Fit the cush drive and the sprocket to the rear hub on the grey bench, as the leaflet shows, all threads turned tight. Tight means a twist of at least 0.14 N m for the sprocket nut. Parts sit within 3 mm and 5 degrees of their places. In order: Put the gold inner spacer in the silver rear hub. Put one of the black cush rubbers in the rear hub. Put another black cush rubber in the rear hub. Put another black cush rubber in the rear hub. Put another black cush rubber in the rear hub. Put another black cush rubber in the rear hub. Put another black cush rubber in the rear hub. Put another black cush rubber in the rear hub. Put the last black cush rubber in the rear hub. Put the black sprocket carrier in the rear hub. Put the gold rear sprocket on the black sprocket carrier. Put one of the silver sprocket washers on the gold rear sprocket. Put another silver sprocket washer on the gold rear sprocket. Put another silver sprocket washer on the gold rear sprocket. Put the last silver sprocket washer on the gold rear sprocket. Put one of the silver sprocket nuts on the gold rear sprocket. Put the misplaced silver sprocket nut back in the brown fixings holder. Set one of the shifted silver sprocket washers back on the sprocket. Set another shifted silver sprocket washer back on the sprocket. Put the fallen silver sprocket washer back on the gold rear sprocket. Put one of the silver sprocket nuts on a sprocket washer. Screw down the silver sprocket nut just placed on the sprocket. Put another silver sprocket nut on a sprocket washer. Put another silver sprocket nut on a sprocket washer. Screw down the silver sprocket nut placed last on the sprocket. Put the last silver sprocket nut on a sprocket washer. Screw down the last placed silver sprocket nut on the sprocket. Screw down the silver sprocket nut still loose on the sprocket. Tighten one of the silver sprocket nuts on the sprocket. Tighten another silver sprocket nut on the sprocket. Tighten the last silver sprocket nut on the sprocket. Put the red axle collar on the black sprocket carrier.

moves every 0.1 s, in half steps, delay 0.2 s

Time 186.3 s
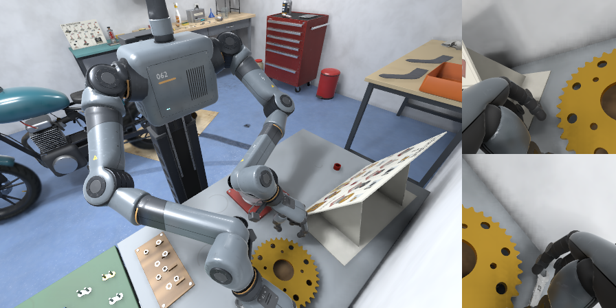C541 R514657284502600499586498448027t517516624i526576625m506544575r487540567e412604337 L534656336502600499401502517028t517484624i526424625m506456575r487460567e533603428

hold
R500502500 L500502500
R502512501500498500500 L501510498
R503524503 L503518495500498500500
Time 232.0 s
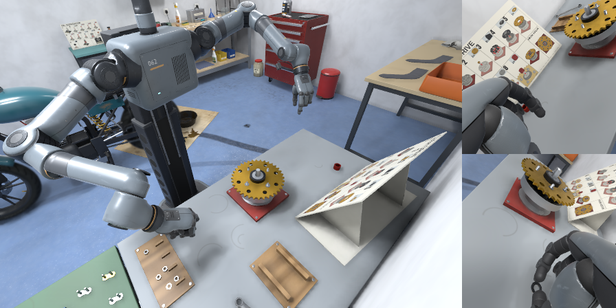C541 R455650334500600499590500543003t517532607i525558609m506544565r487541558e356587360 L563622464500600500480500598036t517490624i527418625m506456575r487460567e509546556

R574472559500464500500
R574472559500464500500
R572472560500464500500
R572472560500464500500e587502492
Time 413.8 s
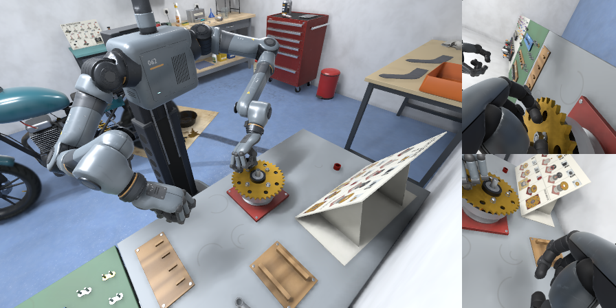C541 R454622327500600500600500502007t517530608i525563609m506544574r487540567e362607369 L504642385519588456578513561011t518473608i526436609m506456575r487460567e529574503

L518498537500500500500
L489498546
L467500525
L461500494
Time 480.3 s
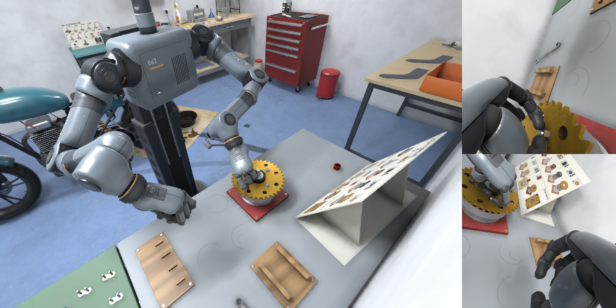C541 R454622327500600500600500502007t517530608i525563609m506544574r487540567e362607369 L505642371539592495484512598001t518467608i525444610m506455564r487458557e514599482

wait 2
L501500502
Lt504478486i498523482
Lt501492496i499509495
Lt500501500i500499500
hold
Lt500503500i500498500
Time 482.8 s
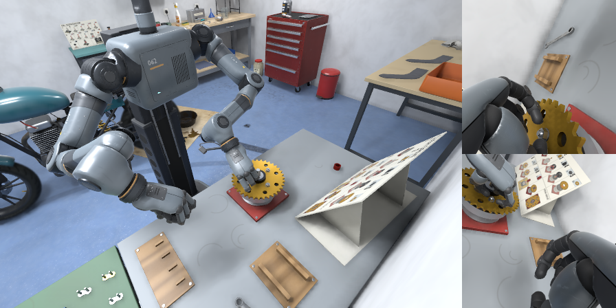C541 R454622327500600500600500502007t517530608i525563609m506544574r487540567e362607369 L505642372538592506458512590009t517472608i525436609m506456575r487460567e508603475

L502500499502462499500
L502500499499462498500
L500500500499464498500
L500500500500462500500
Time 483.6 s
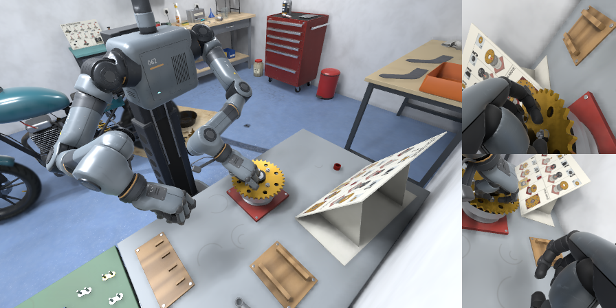C541 R454622327500600500600500502007t517530608i525563609m506544574r487540567e362607369 L505643372529592525418511556009t517472608i525436609m506456575r487460567e495604462

hold
hold
hold
hold
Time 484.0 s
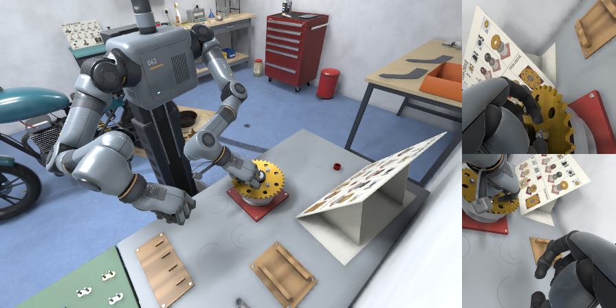C541 R454622327500600500600500502007t517530608i525563609m506544574r487540567e362607369 L504643373525592529411511544009t517472608i525436609m506456575r487460567e491603458

L501500502t500496500i499506500
L499500504
Lt500501500
Li499506499
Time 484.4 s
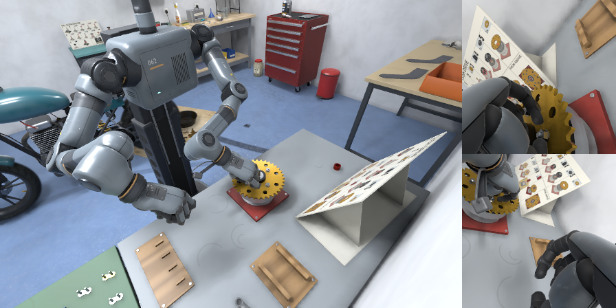C541 R454622327500600500600500502007t517530608i525563609m506544574r487540567e362607369 L504643373526592529411511544005t517470608i525440610m506456575r487460567e492603458

Li499506499
hold
Lt501496498i500502498
Lt502486494i499510493m500500497r500500498
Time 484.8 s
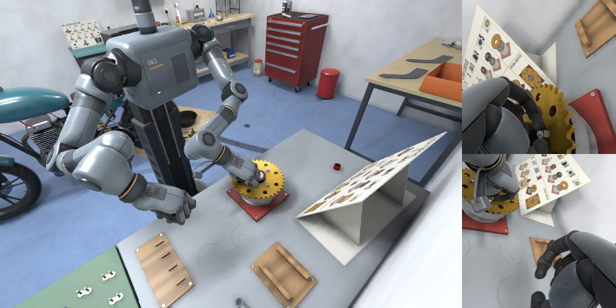C541 R454622327500600500600500502007t517530608i525563609m506544574r487540567e362607369 L505643373526592529411511544005t517472608i525445609m506456575r487460567e492603458

Lt504476488i499518485r500500497
Lt504474485i498522481m500500497
L498500501500502500500t504474485m500500497r500500497
L498500501500510500500t505472483i498526479m500500497r500500497
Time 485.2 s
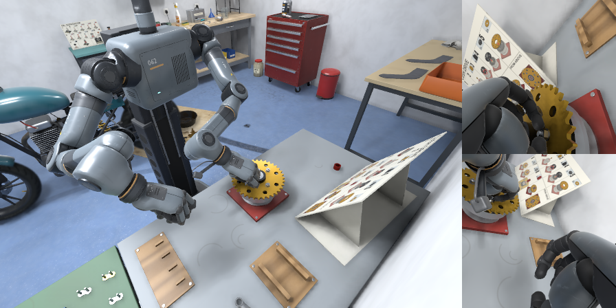C541 R454622327500600500600500502007t517530608i525563609m506544574r487540567e362607369 L504643373526592529411511544002t517469607i525445609m506456573r487460564e492603458

L498500501500518500500t505471483i498526478m500500497e523498515
L500502500500518500500t505471482i498527477m500500497r500500497
L501502502502514499500t505471481i498527475m500500497
L500500500500500500500
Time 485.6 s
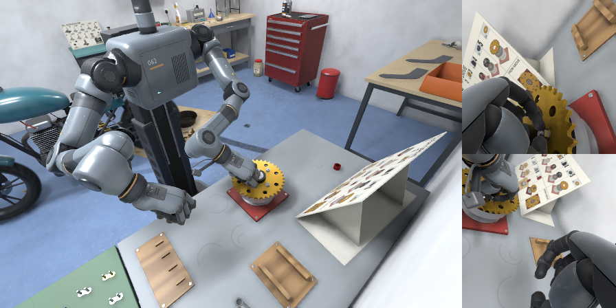C541 R454622327500600500600500502007t517530608i525563609m506544574r487540567e362607369 L504642373528592527414511550001t518468608i525445610m506456569r487460561e494603460

Li498528474m500500497r500499497
hold
hold
Lm500499498r500499499
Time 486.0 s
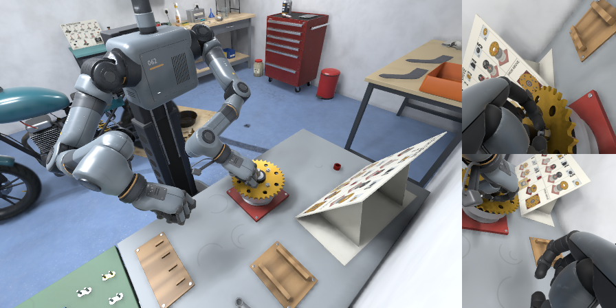C541 R454622327500600500600500502007t517530608i525563609m506544574r487540567e362607369 L504642373528592526415512551001t518468608i525445610m506456566r487459558e495603460

Lt504472482i498527475
Lt502485493i499515490m500500499
Lt500501500i500501500m500501501r500501500
Li500499500
Lt500502500i500498500
Lt500503500i500497500
Lt500504500i500496500
Lt500505499i501491499m500500504r500501504
Lt500501500i501494499m500500506r500501505
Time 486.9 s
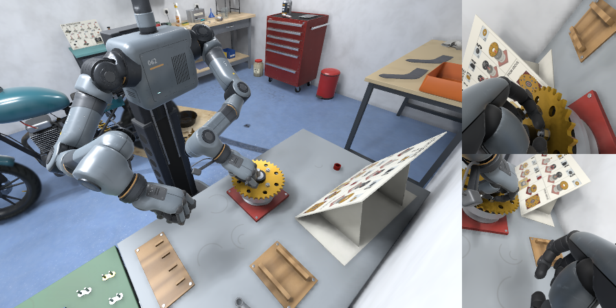C541 R454622327500600500600500502007t517530608i525563609m506544574r487540567e362607369 L504642373528592526415511551005t517470608i525442610m506456565r487459557e495603460

Lt500499500m500501507r500501506
Lt500498500m500500506r500500506
Lm500500504r500500505
Lm500499503
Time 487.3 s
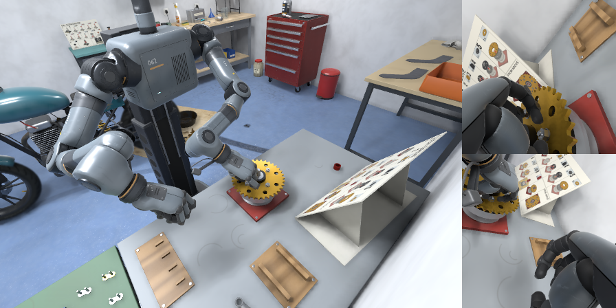C541 R454622327500600500600500502007t517530608i525563609m506544574r487540567e362607369 L504642373528592526415511551010t517473608i526436609m506457570r487460561e495603460

hold
hold
L500500500500494500500
L499502498500490500500
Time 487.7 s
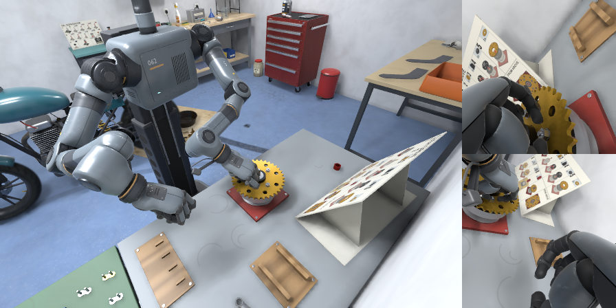C541 R454622327500600500600500502007t517530608i525563609m506544574r487540567e362607369 L504642373528592526415511551009t518472608i526436609m506456575r487460566e495603460

L499502498502490499500
L500502500502490499500
hold
hold
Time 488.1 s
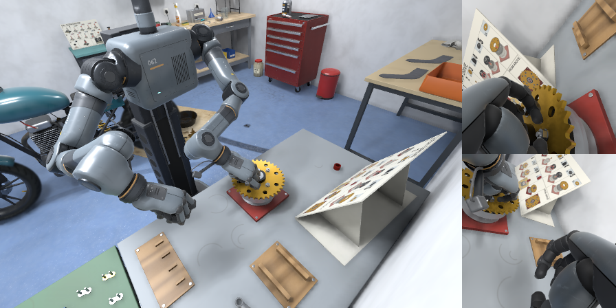C541 R454622327500600500600500502007t517530608i525563609m506544574r487540567e362607369 L504643373527592529412511546009t518472608i526436609m506456575r487460566e493603459

hold
L501498502t500496500i500505500
hold
Lt500496500i500505500
Lt500502500i500506500
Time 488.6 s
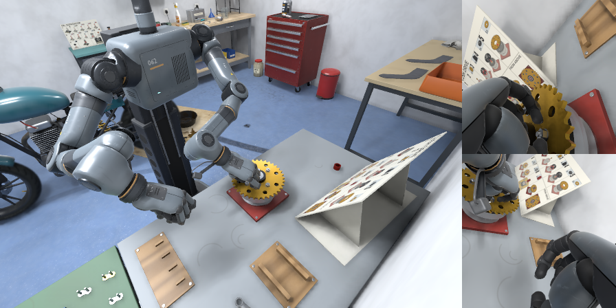C541 R454622327500600500600500502007t517530608i525563609m506544574r487540567e362607369 L504643373526592529411511544008t517471608i525437609m506456575r487460566e492602458

L501500502i500505500
Li500506500
Lt501495498i500505497
Lt502482492i499514489m500500497r500500498
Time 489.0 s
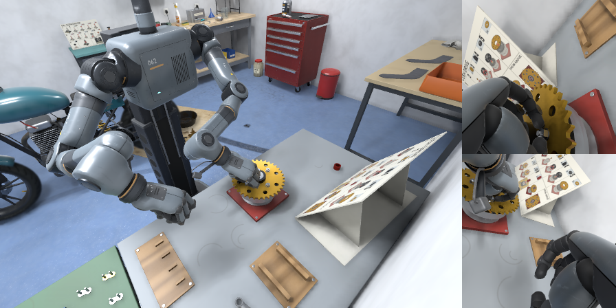C541 R454622327500600500600500502007t517530608i525563609m506544574r487540567e362607369 L504643373526592529411511544004t517470608i525443610m506456575r487460566e492603458

Lt504473485i498522481r500500497
Lt504472483i498523479m500500497
L498500501500502500500t505470482i498526478m500500497r500500497
L498500501500510500500t505470481i498527477m500500497r500500497
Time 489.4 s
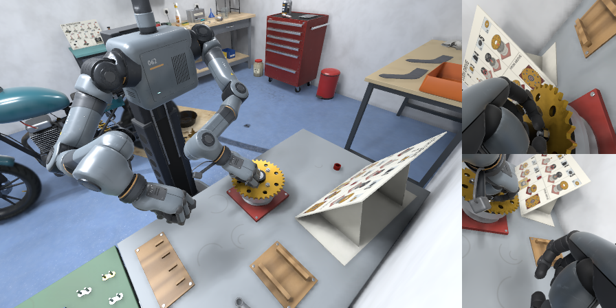C541 R454622327500600500600500502007t517530608i525563609m506544574r487540567e362607369 L504643373526592529411511544002t517469607i525445609m506456573r487460565e492603458

L498500501500520500500m500500497
L500502500501518502500i498527475m500500497r500500497
L500500500500496500500
Li498528474m500500497r500499497
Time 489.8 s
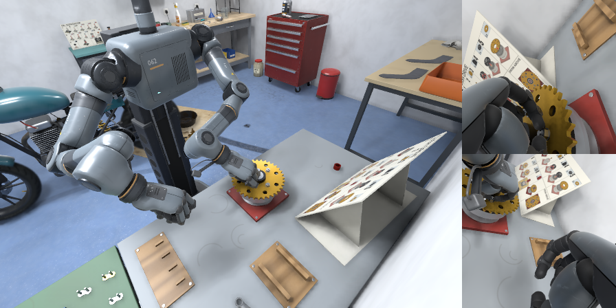C541 R454622327500600500600500502007t517530608i525563609m506544574r487540567e362607369 L504642373528592527414512550001t517468608i525444610m506456569r487460561e494603460

hold
Lt506471480m500500497r500499498
hold
Lt504476485i498524480r500499499
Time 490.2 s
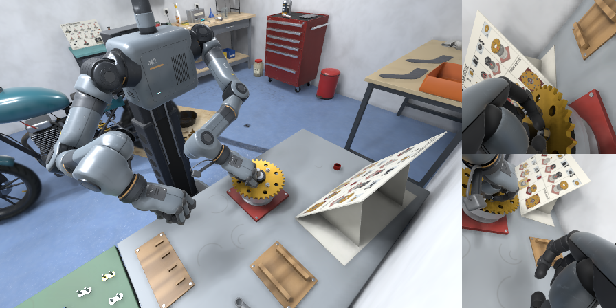C541 R454622327500600500600500502007t517530608i525563609m506544574r487540567e362607369 L504642373528592528413512547001t517467608i525444610m506456566r487459558e493603459

Lt501490495i499510494m500500501
Lt500501500i500499500r500500501
Lr500501501
Lt500502500i500498500
Lt500503500i500497500
Lt500505500i500493500m500500501r500500501
Li501492499m500500505r500501504
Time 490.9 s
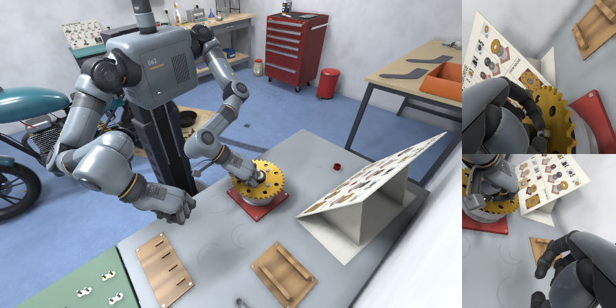C541 R454622327500600500600500502007t517530608i525563609m506544574r487540567e362607369 L504642373528592528413512548002t517468608i525443610m506456565r487459558e493603459

Lt500501500i500495499m500500506r500501506
Lm500500506r500501506
Lm500500505r500500505
Li500501500
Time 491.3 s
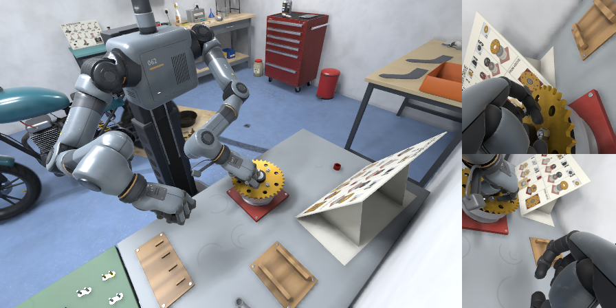C541 R454622327500600500600500502007t517530608i525563609m506544574r487540567e362607369 L504643373528592528413512548010t517473608i526436609m506456569r487460561e493603459

hold
Lm500500501
hold
L500498500i500499500
L500480500
L501456502500502500500
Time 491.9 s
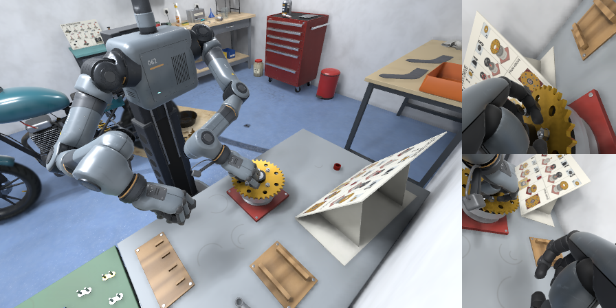C541 R454622327500600500600500502007t517530608i525563609m506544574r487540567e362607369 L504642373528592528413512548009t517472608i525437609m506456574r487460566e493603459

L510438508497506503500
L519432516494510508500
L531454525491516515500
L539484531489522520500e551512567
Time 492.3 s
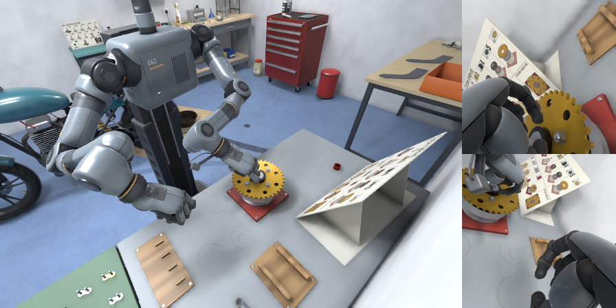C541 R454622327500600500600500502007t517530608i525563609m506544574r487540567e362607369 L505634373528592526414511550009t517471608i526436609m506456575r487460566e496602460

L544502534487524520500
L544508534487524520500
L542512534487526520500
L542514532487526520500
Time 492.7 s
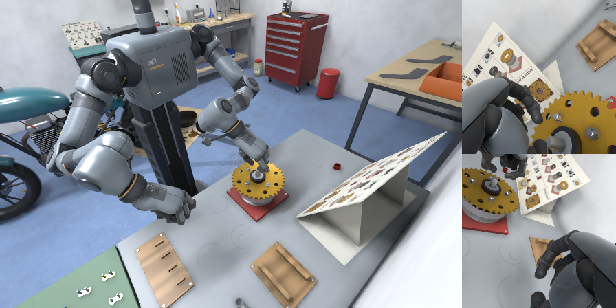C541 R454622327500600500600500502007t517530608i525563609m506544574r487540567e362607369 L513629379519597514422506562009t517471608i526436609m506456575r487460566e506604473

L539524529489522520500
L533534524492520519500
L523540517495514512500
L510538508497506505500
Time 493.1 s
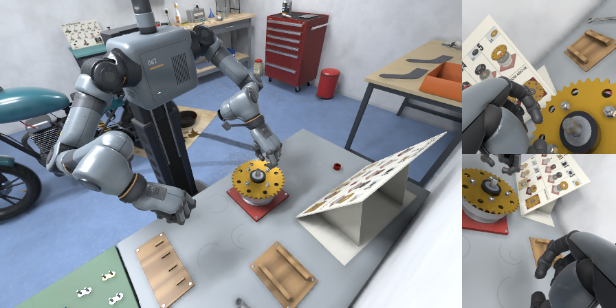C541 R454622327500600500600500502007t517530608i525563609m506544574r487540567e362607369 L521632386505600503434502575009t517471608i526436609m506456575r487460566e511607491

L501524502
hold
L500502500
hold
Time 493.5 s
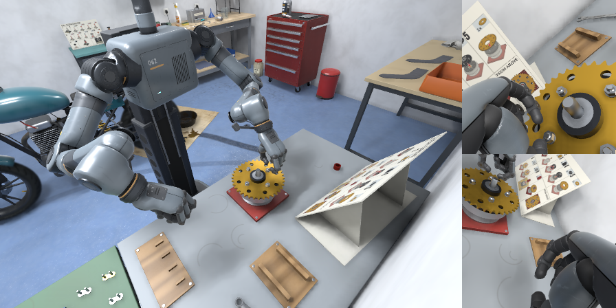C541 R454622327500600500600500502007t517530608i525563609m506544574r487540567e362607369 L524640388500600500439500580009t517471608i526436609m506456575r487460566e511609497

L500500500
hold
L500504500i500501500
L499512498500502500500
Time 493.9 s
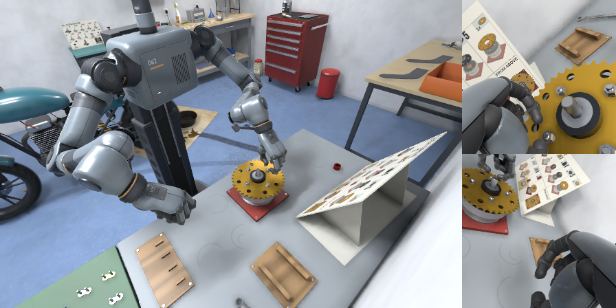C541 R454622327500600500600500502007t517530608i525563609m506544574r487540567e362607369 L524640388500600500439500579009t517471608i526436609m506456575r487460566e511609496

L499516498
L500516500
L500512500
hold
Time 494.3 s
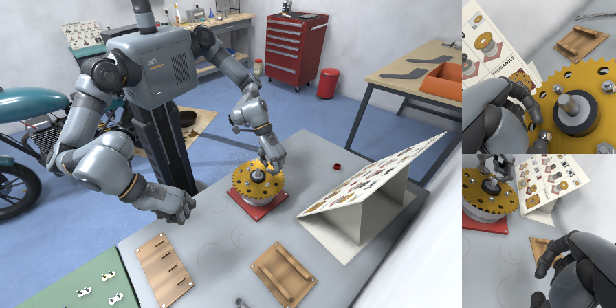C541 R454622327500600500600500502007t517530608i525563609m506544574r487540567e362607369 L524643388500600500440500580009t517472608i525436609m506456575r487460566e510610497

L498500501
hold
hold
Lt500495500i499505500
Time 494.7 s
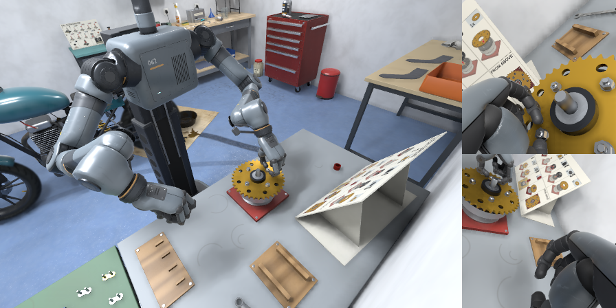C541 R454622327500600500600500502007t517530608i525563609m506544574r487540567e362607369 L524644388500600500440500580009t517472608i525436609m506456575r487460566e510610497

L502500501
Li499506500
Lt500503499i499506499
Li499506499
Lt501492495i499509494m500500499r500500499
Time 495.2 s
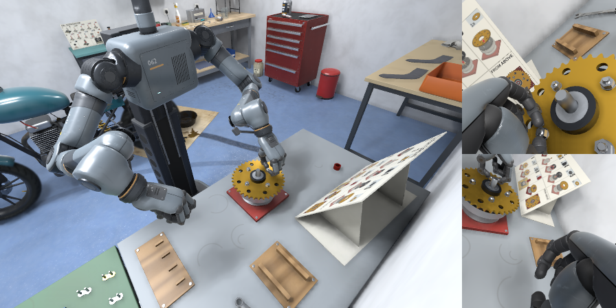C541 R454622327500600500600500502007t517530608i525563609m506544574r487540567e362607369 L524644388500600500440500580003t517468608i525441609m506456575r487460566e510610497

Lt504479490i499517487m500500497r500500497
Lt505470482i498523479
Lt506471483m500500497r500500497
Lt507470482i498525479m500500497r500500497
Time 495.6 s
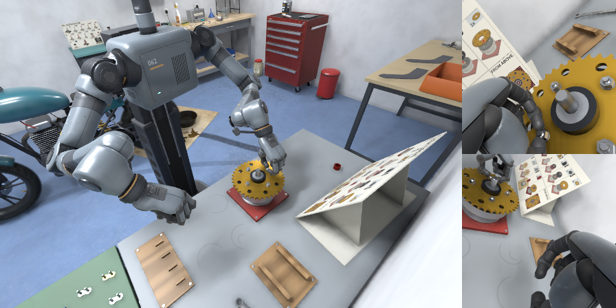C541 R454622327500600500600500502007t517530608i525563609m506544574r487540567e362607369 L524644388500600500440500580001t516469607i525445608m506456573r487460565e510610497

Lt507470481i498526478m500500497
Li498526477m500500497r500500497
Li498526476m500500497r500500497
hold
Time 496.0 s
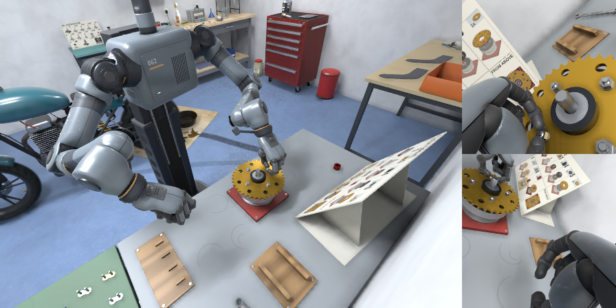C541 R454622327500600500600500502007t517530608i525563609m506544574r487540567e362607369 L524643388500600500440500580000t515467608i525445609m506456570r487460561e510610497

Lt508471480m500500497r500499498
hold
hold
L500500500500510500500m500499498r500499499
L500502500500518500500
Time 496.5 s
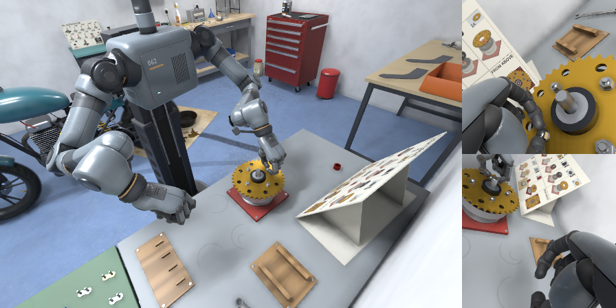C541 R454622327500600500600500502007t517530608i525563609m506544574r487540567e362607369 L524643388500600500440500580000t515467608i525445610m506456566r487459558e510610497

L500502500500520500500
L500502500500520500500e515486509
L500502500500522500500
L500502500500522500500
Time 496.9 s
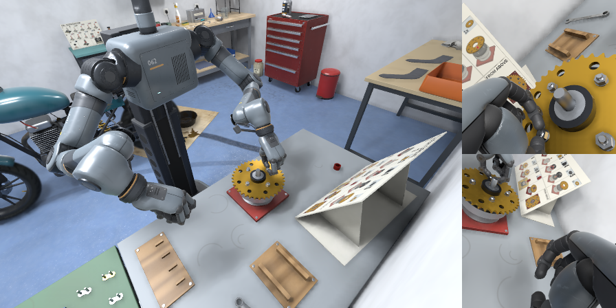C541 R454622327500600500600500502007t517530608i525563609m506544574r487540567e362607369 L524643388500600500449500586000t515467608i525445610m506455564r487458557e511609498

L502502499500520500500
L502502499500520500500
L500502500500520500500
L500502500500520500500
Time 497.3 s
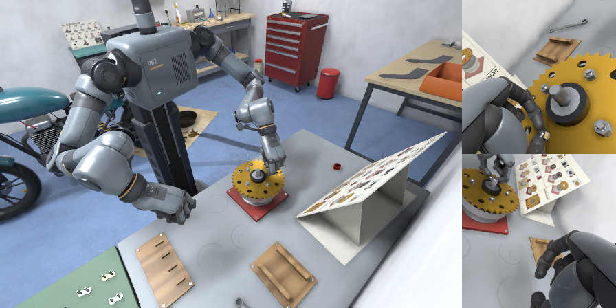C541 R454622327500600500600500502007t517530608i525563609m506544574r487540567e362607369 L524643387500600500463500593000t515467608i525445610m506455564r487458557e514606500

L502502499500520500500
L502502499500518500500
L502502501500512500500
hold
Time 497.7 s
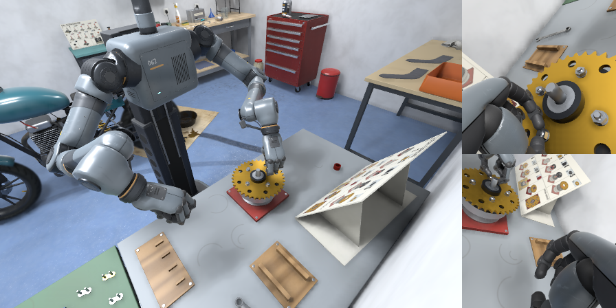C541 R454622327500600500600500502007t517530608i525563609m506544574r487540567e362607369 L524643387500600500478500598000t515467608i525445610m506455564r487458557e516604500

hold
Lt506477486i498522483r500499499
Lt502491496i499508495r500499500
Lt500501500i500499500r500501500
Lt500502500r500501501
Lt500503500i500498500
L500502500t500503500i500498500
